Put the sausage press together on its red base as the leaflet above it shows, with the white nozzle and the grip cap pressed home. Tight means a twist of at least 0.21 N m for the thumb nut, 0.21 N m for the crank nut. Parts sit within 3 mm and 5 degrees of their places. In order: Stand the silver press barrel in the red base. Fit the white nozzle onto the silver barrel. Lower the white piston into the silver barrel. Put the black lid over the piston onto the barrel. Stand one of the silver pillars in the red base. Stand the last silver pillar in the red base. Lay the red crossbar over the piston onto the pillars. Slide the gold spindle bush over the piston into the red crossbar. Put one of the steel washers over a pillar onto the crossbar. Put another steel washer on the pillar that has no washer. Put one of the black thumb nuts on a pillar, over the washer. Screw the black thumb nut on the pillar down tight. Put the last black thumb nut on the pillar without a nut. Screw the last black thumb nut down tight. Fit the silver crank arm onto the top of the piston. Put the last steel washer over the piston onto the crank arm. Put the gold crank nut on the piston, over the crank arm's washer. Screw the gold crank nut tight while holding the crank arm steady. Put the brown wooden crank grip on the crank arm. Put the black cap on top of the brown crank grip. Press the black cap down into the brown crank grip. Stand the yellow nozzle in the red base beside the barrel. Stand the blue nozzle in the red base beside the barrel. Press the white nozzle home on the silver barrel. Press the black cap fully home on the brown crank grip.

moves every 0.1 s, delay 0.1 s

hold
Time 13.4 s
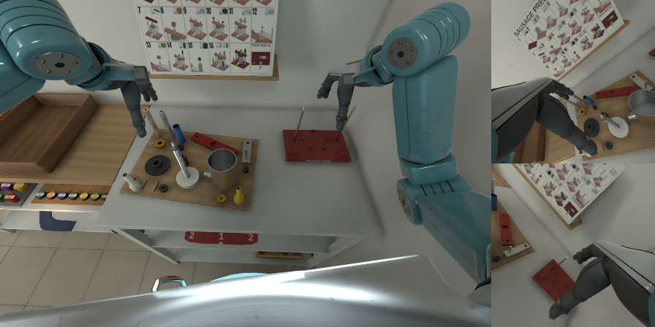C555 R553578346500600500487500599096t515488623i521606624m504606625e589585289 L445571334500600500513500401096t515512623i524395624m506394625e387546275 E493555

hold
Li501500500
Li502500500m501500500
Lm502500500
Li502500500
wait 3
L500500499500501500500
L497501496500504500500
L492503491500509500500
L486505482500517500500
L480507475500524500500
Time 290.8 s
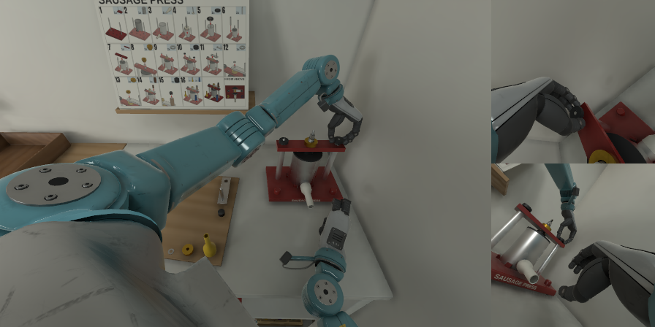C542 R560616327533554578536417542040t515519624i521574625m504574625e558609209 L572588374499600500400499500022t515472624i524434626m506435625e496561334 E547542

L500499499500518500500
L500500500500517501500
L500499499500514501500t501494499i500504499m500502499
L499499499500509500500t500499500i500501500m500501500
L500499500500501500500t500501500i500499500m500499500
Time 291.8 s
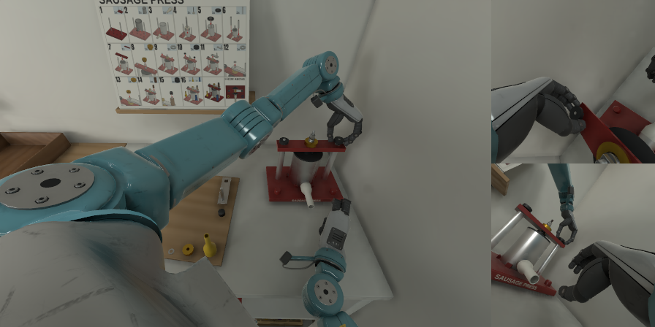C542 R560616327533554578536417542040t515519624i521574625m504574625e559609209 L572588374500600500401500516029t515475624i524431626m506431625e500555334 E547542

L499500500500485500500
L500501500500483500500
L500501500500470501500
L500500500500455500500
L500500499500447500500
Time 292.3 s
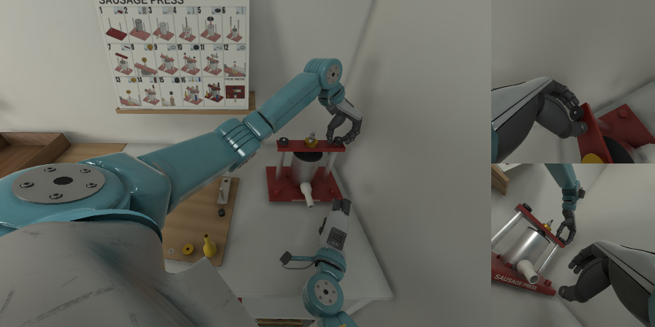C542 R560616327533554578536417542040t515519624i521574625m504574625e559609209 L572588374499600500402499482038t515480624i524427626m506427625e494565334 E547542

L500500499500446500500
L501500500500445500500
L501500500501449500500
L501499500501468500500
L500499500501488500500
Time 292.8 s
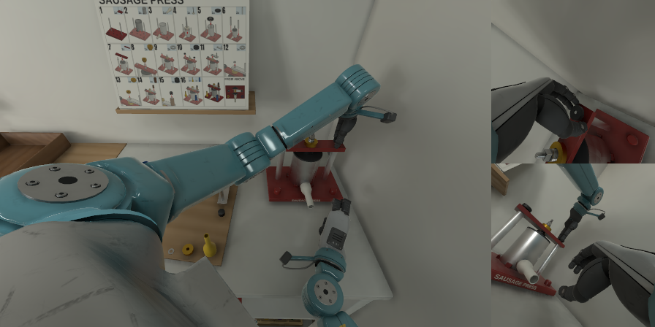C542 R560616327533554578536417542040t515519624i521574625m504574625e558609209 L572588374499600500464500407038t515480624i524427626m506427625e499570329 E547542

hold
L500500500500500500500
Lt500496500i500505499m500502500
Lt500491500i500510499m500508500
L500501500500503500500t500487500i500513500m500511500
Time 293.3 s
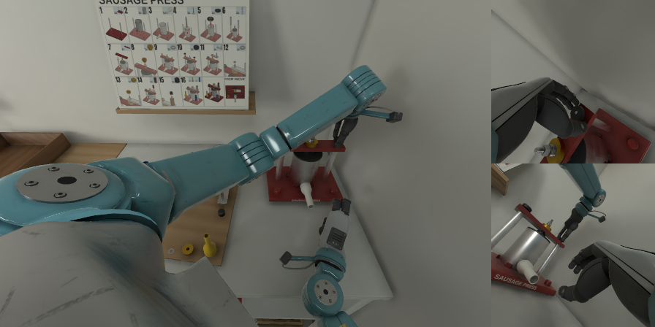C542 R560616327533554578536417542040t515519624i521574625m504574625e558609209 L572588374500600500469500405035t515478624i524429625m506428625e501569328 E547542

L500501500499521500500t500488500i500511500m500512500e486502509
L500501499499541500500t500500499i499500500m500499500
L500502499499552500500t501495498i498502498m500499499
L500502499499554500500t501490496i498504497m500501497
L500500500500554500500i499506498m500503498
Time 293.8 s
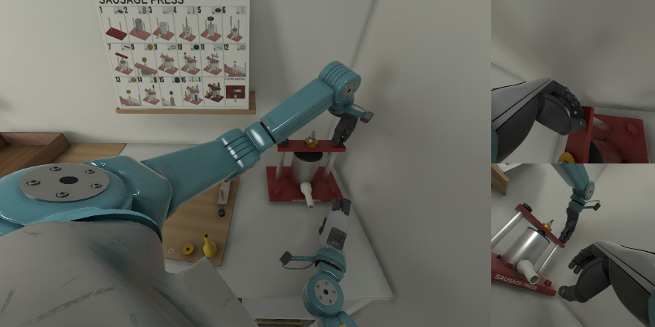C542 R560616327533554578536417542040t515519624i521574625m504574625e559609209 L572588374499600500421499439023t515472624i524433626m506434625e494569332 E547542

L500500500500552500500t501489497i499509498m500506498
L500499499500540499500
L500499499500528499500
L500499499500521500500t501491498i499507498m500504499
L500499499500519501500t501489498
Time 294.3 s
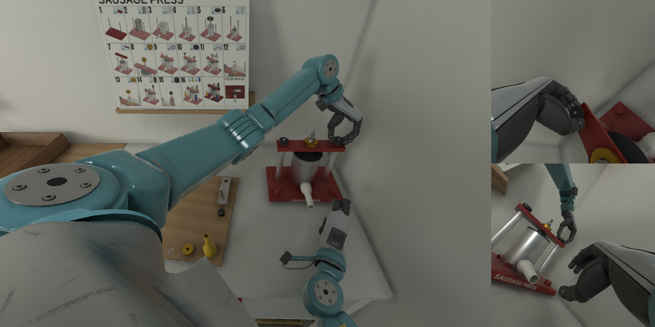C542 R560616327533554578536417542040t515519624i521574625m504574625e558609209 L572588374500600500400500508022t515471624i524434625m506435625e496560335 E547542

L500500500500519500500t501489497i499508498m500505499
L500500499500516500500t501493498i500504499m500503499
L500499499500509500500t500499500i500501500m500500499
L500500500500501501500t500501500i500499500m500499500
L500500500500492501500t500501500i500498500m500498500
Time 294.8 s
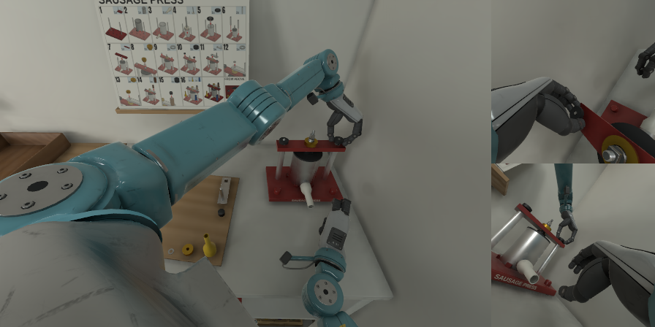C542 R560616327533554578536417542040t515519624i521574625m504574625e558609209 L572588374500600500405500532024t514473624i524434625m506434625e504545332 E547542

L499500500501485500500t501501500i500497500m500497500
L499500500501483500500t501502500i500496500m500497500
L499500500500483500500t501506500i500494500m500495500
L500500499500484500500t500505500
L500500500500482500500m500496500
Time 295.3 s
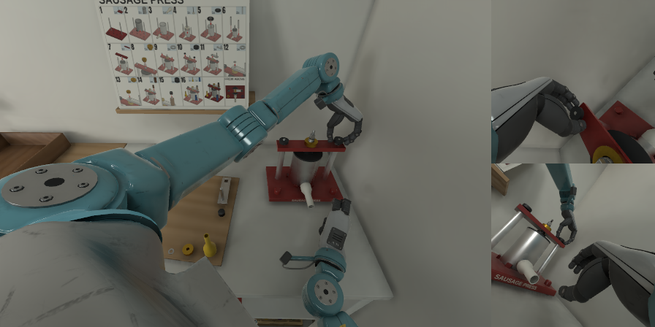C542 R560616327533554578536417542040t515519624i521574625m504574625e559609209 L572588374499600500400499506033t515477624i524428625m506430625e497558335 E547542

L500501501500470500500
L500501500500456500500t500501500
L500500499500448500500
L501499499500446499500
L501500500500446499500
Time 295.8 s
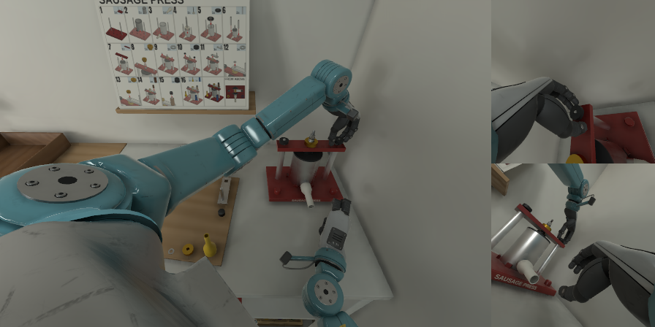C542 R560616327533554578536417542040t515519624i521574625m504574625e559609209 L572588374499600500420499440038t515479624i524427625m506427625e492568334 E547542

L501500500500448500500t500498500i500502500m500501500
L500500500501465500500t500492500i500508500m500507500
L500500500501488500500t500488500i500512500m500511500
L500501500500516501500t500489500i500512500m500511500
L500501500499540501500i500501500
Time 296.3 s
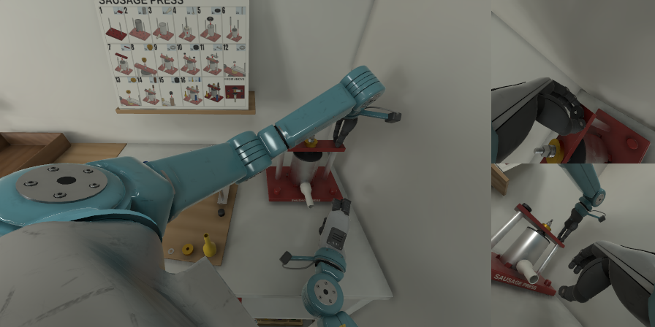C542 R560616327533554578536417542040t515519624i521574625m504574625e558609209 L572588374500600500464500407024t515472625i524434626m506434625e500569329 E547542

L500501500499552500500t501497498i499502498m500499499
L499501499499555500500t501492497i499505498m500501498
L500501499499555500500t501488496i499508498m500503498
L500500500499553499500t501490497i499508498
L500499499500541499500t501489497i499509498m500506498
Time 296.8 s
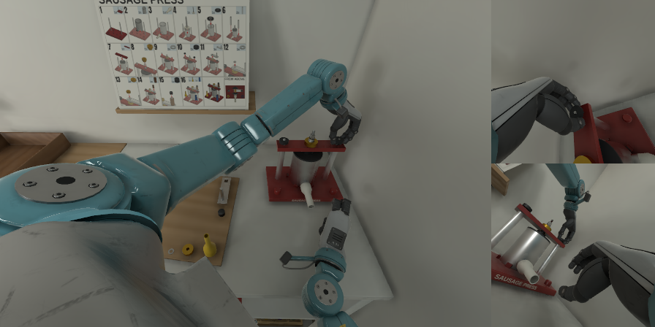C542 R560616327533554578536417542040t515519624i521574625m504574625e559609209 L572588374499600500404499473022t515471624i524433626m506434625e492567334 E547542

L500499499500527499500
L500499499500520500500
L500499499500518501500m500505499
L500500500500518501500
L500500499500517500500t501491498i499506499m500504499
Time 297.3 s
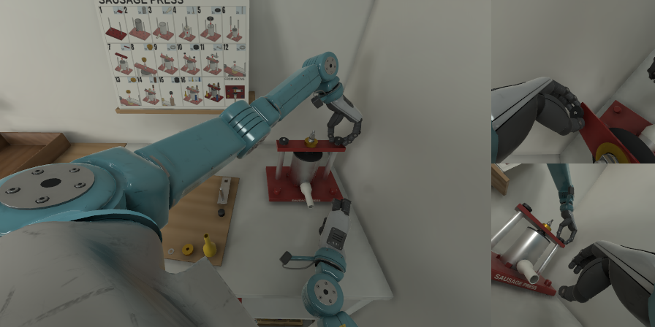C542 R560616327533554578536417542040t515519624i521574625m504574625e558609209 L572588374499600500402500520022t515471624i524434626m506435625e498555334 E547542

L500499499500512500500t500496499i499502499m500501499
Lt500500499i500499500m500499500e507482495
L500500500501496501500t500501500i500498500m500498500e492517505
L500500500501489501500t500501500i500498500m500498500
L499499500500486500500t501501500i500497500m500497500
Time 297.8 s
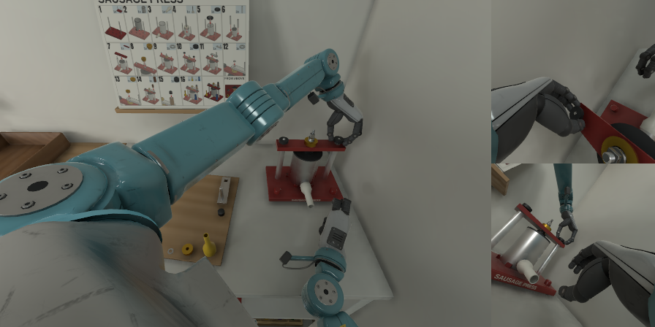C542 R560616326533554578536417542040t515519624i521574625m504574625e558610209 L572588374499600500404499529026t514474624i524433626m506433625e504545333 E547542

L499500499500485500500t501504500i500494500m500495500
L500500500500485500500t501505500m500495500
L500501500500485500500t501505500
L500500500500485500500
L500501500500476500500
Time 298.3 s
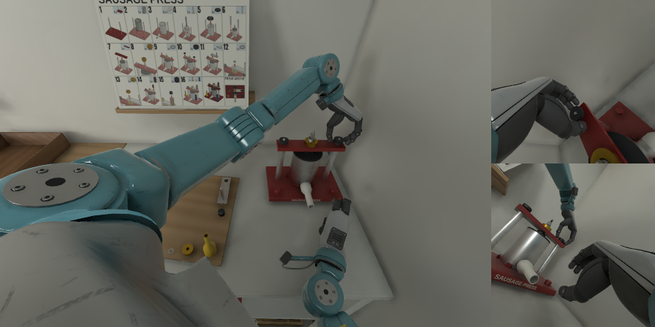C542 R560616327533554578536417542040t515519624i521574625m504574625e559609209 L572588374499600500400499502036t515478624i524427626m506427625e496559335 E547542

L500501500500460500500
L500500500500449500500
L500500499500446500500
L501500499501446500500
L501500500501446500500
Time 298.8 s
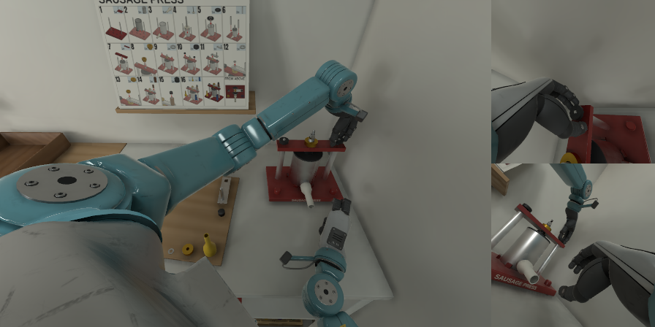C542 R560616327533554578536417542040t515519624i521574625m504574625e559609209 L572588374499600500422499437037t515479624i524427626m506427625e492568334 E547542

L501499500501459499500
L500499500500481500500
L500500500500495500500
hold
hold
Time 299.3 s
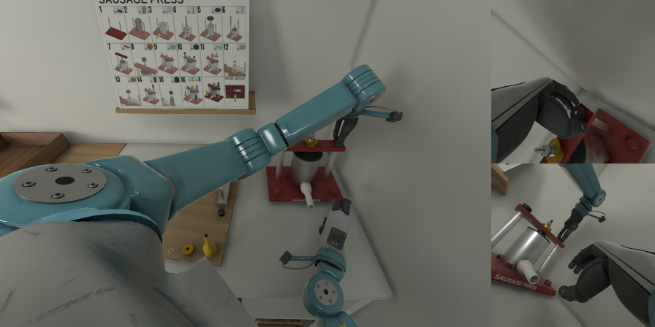C542 R560616327533554578536417542040t515519624i521574625m504574625e559609209 L572588374500600500469500405037t515479624i524427626m506427625e500567329 E547542

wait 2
Lt500497500i499505499m500503500
L500500500500503501500t500492500i499510499m500508500
L500501500499521501500t500489501i500513500m500511501
L499501500499541500500t500490500i500511500m500511500
L499501500499552500500t500501500i500499500m500500499
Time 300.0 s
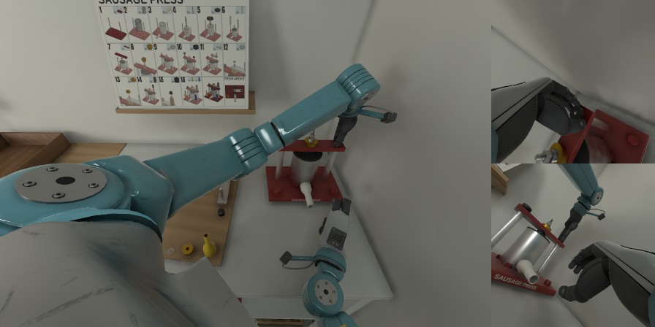C542 R560616327533554578536417542040t515519624i521574625m504574625e558609209 L572588374499600500450499414023t515473625i524435626m506434626e498568330 E547542

L499501499499554500500t500497498i499500498m500501498
L499501499499554500500t500492497i498503498m500503497
L500500500500552499500t500490497i499506498m500506498
L500499500500540498500
L500499499500528499500t499490497i499507498m500507498
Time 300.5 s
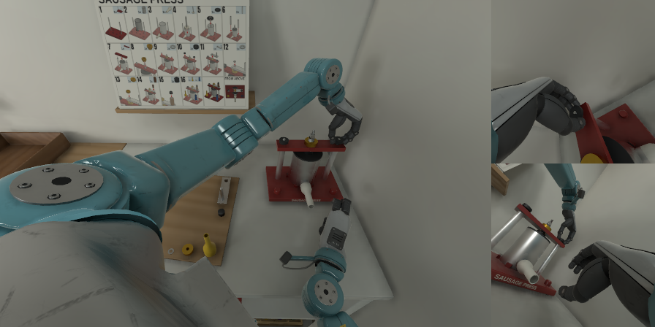C542 R560616326533554578536417542040t515519624i521574625m504574625e559609209 L572588374499600500400499490022t516471624i524434625m506434625e493563335 E547542

L500499500500521500500t499492498i499506499m500506498
L500499500500519500500t499494499i499504500m500504499
L500499500500519500500
L500499500500516500500t500496499i500502499m500502499
L500499499500509500500t500499500i500500499m500501500
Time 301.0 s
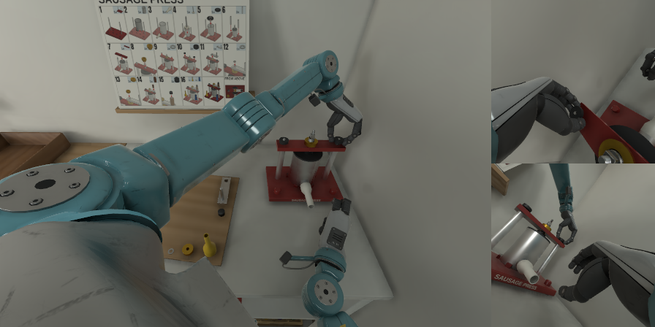C542 R560616326533554578536417542040t515519624i521574625m504574625e558609209 L572588374500600500404500528022t516472624i523435626m506434625e501551334 E547542

L500499500501500501500t500500499i500499500m500499500
L500500501501491501500t500501500i500498500m500498500
L499501501500486500500t500501500i500497500m500497500
L499501500500484500500t500502500i500497500m500497500
L499500500500483500500t500505500i500494500m500495500
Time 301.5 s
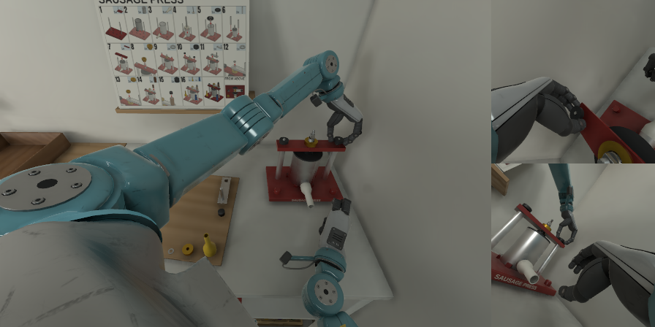C542 R560616327533554578536417542040t515519624i521574625m504574625e559609209 L572588374499600500402499519027t516474624i524433625m506432625e500552334 E547542

L500500499500483500500
L500500500500481500500m500497500
L500501500500468500500
L500501500500454500500i500499500m500499500
L500501499500448500500t500501500
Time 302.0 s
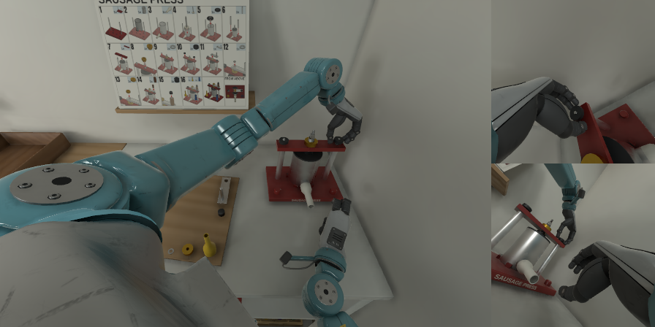C542 R560616327533554578536417542040t515519624i521574625m504574625e558609209 L572588374499600500402499482036t516479624i524427625m506427625e492563335 E547542

L500499500500447499500
L501500500500446499500e517501490
L501500500501449500500t500498500i500502500m500503500
L501499500501467500500t500492500i500508500m500508500
L500500500500491500500t500489500i500511500m500512500
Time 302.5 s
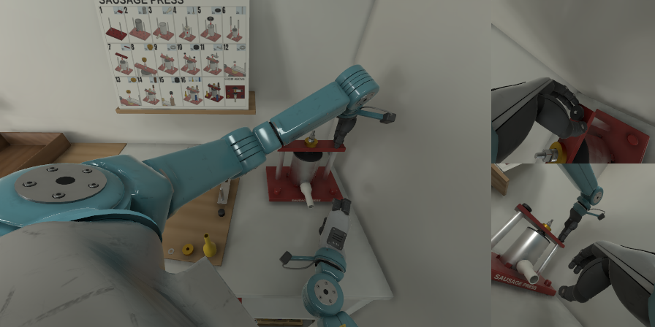C542 R560616327533554578536417542040t515519624i521574625m504574625e559609209 L572588374499600500458500409037t515479624i524427625m506427625e497568331 E547542

L499501500499519501500t500489500i500512500m500512500
L499501500499542501500t499494500i500505500m500501500
L499501500499552500500t499497499i499501499m500502498
L499501500499554500500t500492497i499503498m500504497
L500501500500555500500t500489496i499506498m499508497
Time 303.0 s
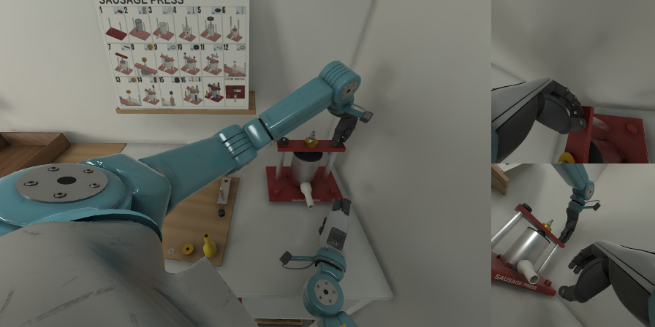C542 R560616327533554578536417542040t515519624i521574625m504574625e559609209 L572588374499600500421499439023t516472625i524434626m507434626e493568334 E547542

L500500500500553499500i499507498
L500500500499540498500t500488497i499507498
L500499500499526499500
L500499500500519500500
L500500500500518500500
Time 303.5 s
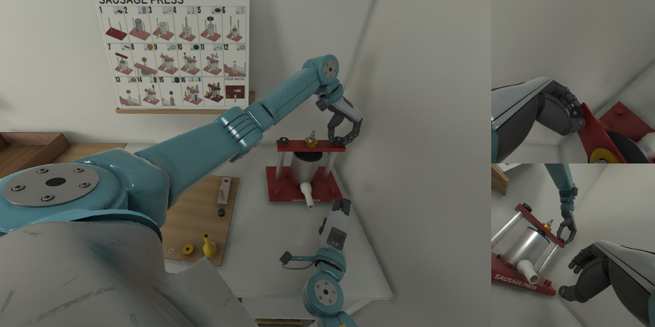C542 R560616327533554578536417542040t515519624i521574625m504574625e559609209 L572588374500600500400500508022t516472624i524435625m506435625e495559335 E547542

L500500500500518500500
L500500500500517500500t500491498i499505499m500505498
L500500499500511500500t500497500i500502500m500502500
Lt500501500i500499500m500499500
L500500501500495501500t500501500i500498500m500498500
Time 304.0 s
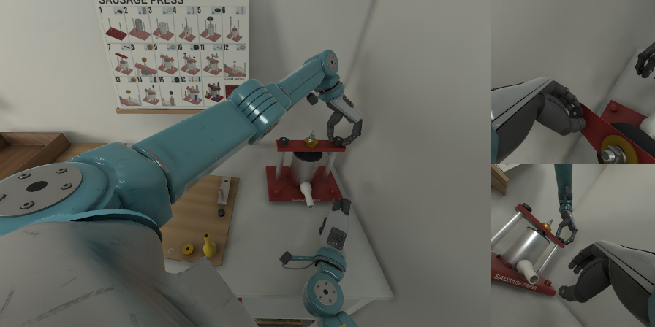C542 R560616327533554578536417542040t515519624i521574625m504574625e558609209 L572588374500600500406500533023t516473624i524435625m506435626e504544332 E547542

L500500501501489501500t500501500i500497500m500497500
L499501500501486500500t500502500i500497500m500497500
L499501500500485500500t500505500i500494500m500494500
L500500500499485500500
L500499500500485499500i500496500
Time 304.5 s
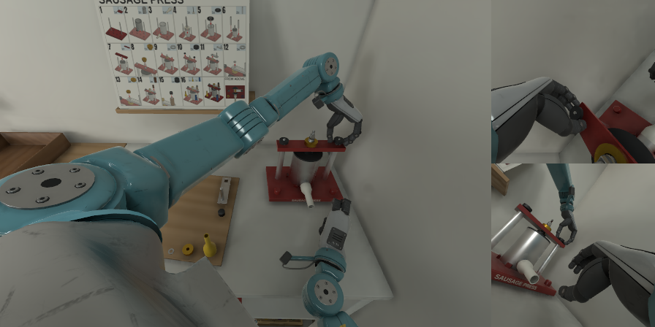C542 R560616327533554578536417542040t515519624i521574625m504574625e559609209 L572588374499600500401499512032t516477625i524430625m506429626e498555335 E547542

L500500499500485499500i500498500m501498500e491518500
L500501500500474500500
L500501500500459501500
L500500500500449500500
L500500499500446500500
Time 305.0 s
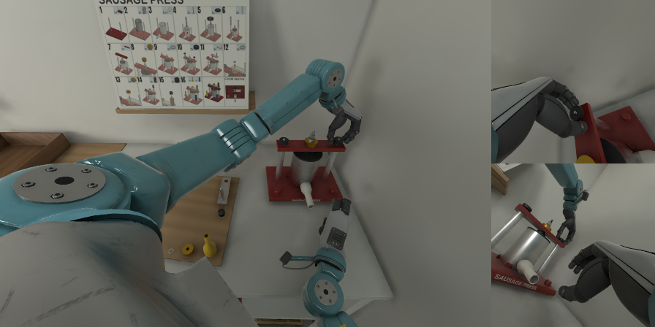C542 R560616327533554578536417542040t515519624i521574625m504574625e559609209 L572588374499600500408499461037t516479624i524427625m507427626e492565335 E547542

L501500499500446500500
L501500500501447500500
L501499500501462500500
L500499500501483500500
L499500500500496500500
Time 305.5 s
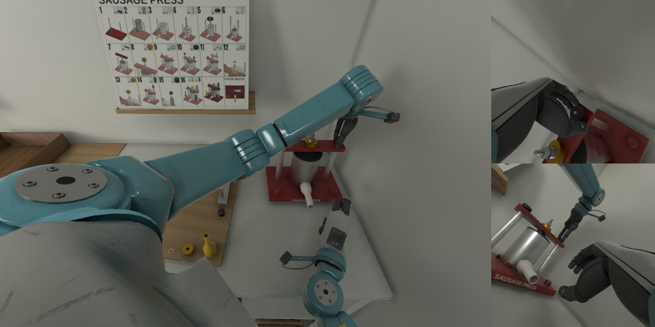C542 R560616327533554578536417542040t515519624i521574625m504574625e558609209 L572588374500600500466500406037t516479624i524427625m507427626e499568330 E547542

L499501500
Lt500498500i500501500m500502500
Lt500493500i500506500m500507500
Lt500487500i500512500m500513500
L500501500500514500500t499488500i500512500m500513500
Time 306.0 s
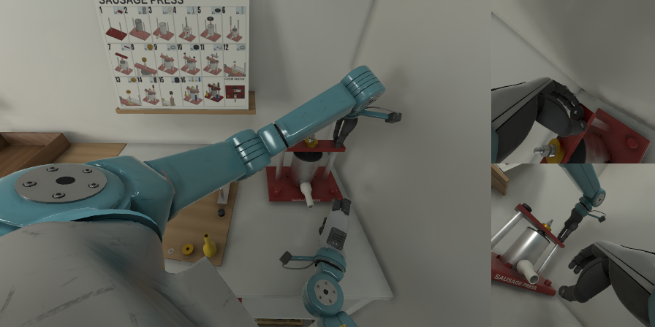C542 R560616327533554578536417542040t515519624i521574625m504574625e558609209 L572588374500600500467500406030t516475625i524430625m507430626e500568329 E547542

L500501500499535500500t500499499i500500499m500501499
L500501500499549500500t500494498i499500499m500501498
L500501500500554500500t501489496i499503498m499503497
L500500500500554500500t500488497i499505499m499505498
L501500500499553500500t500488497i499507499m500507498
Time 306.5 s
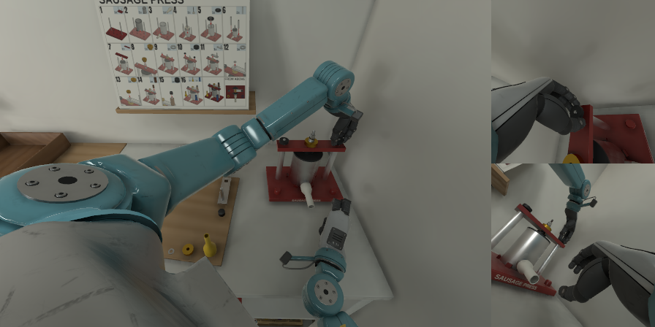C542 R560616327533554578536417542040t515519624i521574625m504574625e559609209 L572589374499600500413499451023t516471624i524433625m506434625e492568334 E547542

L501499499499544499500
L501499499500532499500
L500500499500525500500t500488497
L500500499500523500500
L500500499500521500500t500490497i500505498m500504498
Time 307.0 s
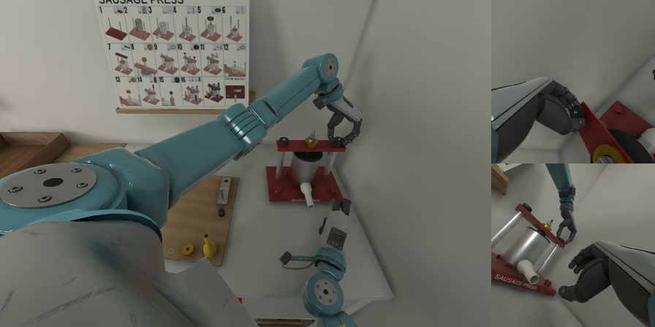C542 R560616327533554578536417542040t515519624i521574625m504574625e559609209 L572589374499600500401499515022t515471624i524434626m506435625e497557335 E547542

L500499498500514500500t500496499i500502499m500502499
Lt500501500i500499500m500499500
L500499499501495501500t501501500i500498500m500499500
L500500500501486501500t501501500i500497500m500498500
L499501500500482500500t501501500i500497500m500498500
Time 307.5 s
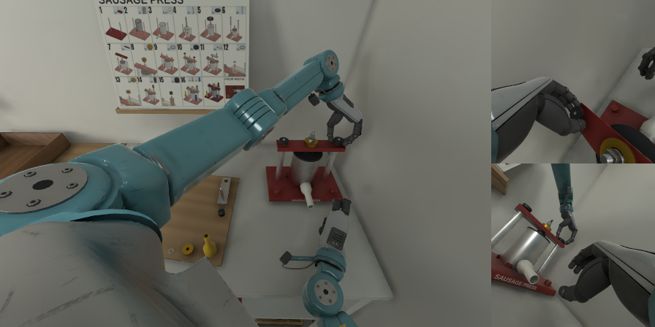C542 R560616327533554578536417542040t515519624i521574625m504574625e558609209 L572588374499600500403499525026t515474625i524433625m506433625e502549334 E547542

L500500500500481500500t501504500i500495501m500495500
L500500500500481500500t500506500i500495500m500494500
L500500500500475500500t500505500
L500501500500462500500
L500500500500452500500
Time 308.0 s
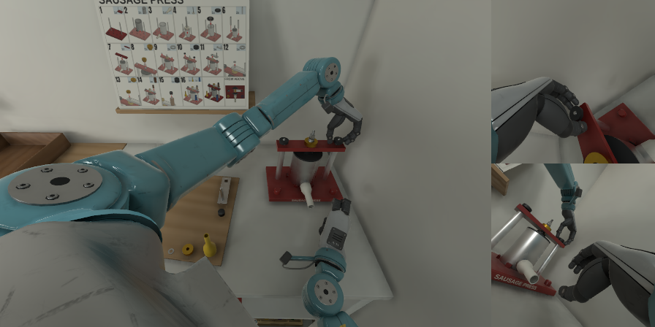C542 R560616327533554578536417542040t515519624i521574625m504574625e559609209 L572588374499600500401499484037t515479624i524427625m506427625e494562335 E547542

L500500499500448500500
L501500500500447500500
L501500500501447500500
L500499500501457500500t500494500i500504500m500505500
L500500500501476500500t500488500i500510500m500511500
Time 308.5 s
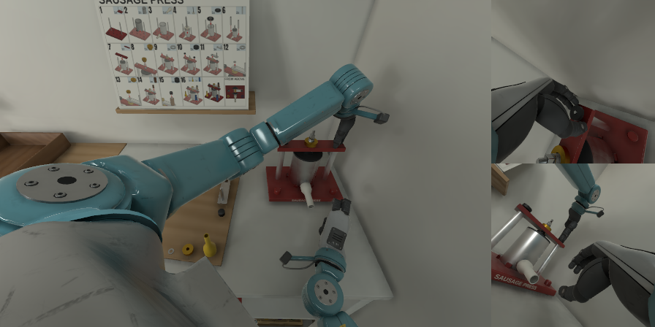C542 R560616327533554578536417542040t515519624i521574625m504574625e558609209 L572589374499600500454500411038t515480624i524427625m506426625e496568331 E547542

L500500500500502500500t500487500i500511500m500512500
L500501500499529500500t500490500i500512500m500511500
L500501500499547500500t500498499i500499500m500500499
L499501500500553500500t500492497i499500499m500501498
L499501499500554500500t501487495i498502497m500503496
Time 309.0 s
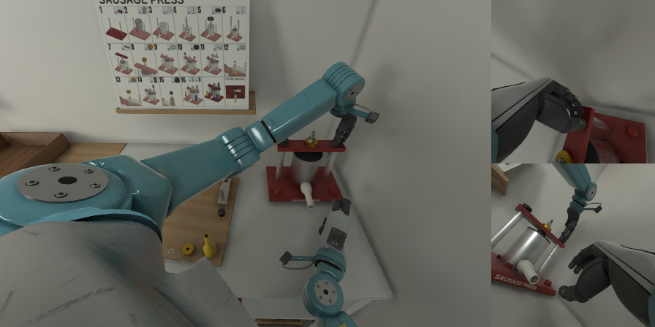C542 R560616327533554578536417542040t515519624i521574625m504574625e559609209 L572588374499600500427499432023t516473625i524434626m506435626e494569332 E547542

L500500500499553500500t500488496i499505498m500505497
L501499500499547499500t500488497i499508498m500508498
L501499499500533499500
L501499498500523500500
L500499499500519500500
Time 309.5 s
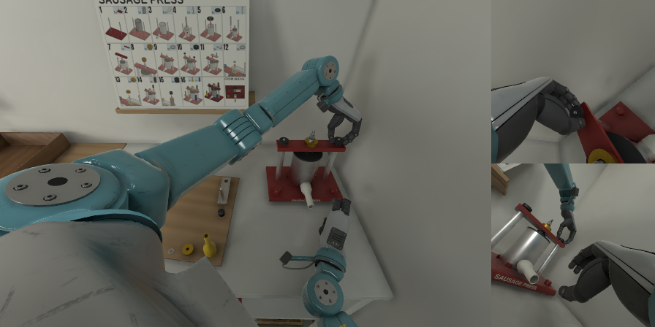C542 R560616326533554578536417542040t515519624i521574625m504574625e558609209 L572589374500600500400500504022t515471624i524434625m506435625e494560335 E547542

L500499499500518500500
L500499500500517500500
L500499499500514501500t501493498i500503499m500503498
L500499498501509501500t500499500i500501500m500501500
L500499499501501500500t500501500i500499500m500499500
